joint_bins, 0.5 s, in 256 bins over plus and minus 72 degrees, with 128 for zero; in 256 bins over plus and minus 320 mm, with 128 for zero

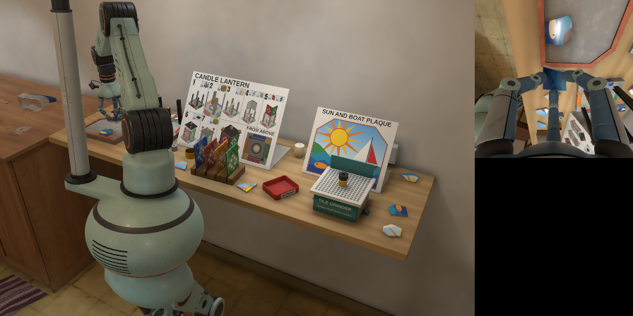R joints -51 40 83 -8 53 87, 350 449 115, 0 -1 -100, 85 -52 1, 31, tips 0 -22 147, 22 12 148, -20 11 147. Torso joints 285. Base. Camera -883 -683 848, 78 37 -51, 42 -91 -2

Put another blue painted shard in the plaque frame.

127 140 123 127 121 126 30 128 128 128 128 128 128 128 128 128 128 128 128 128
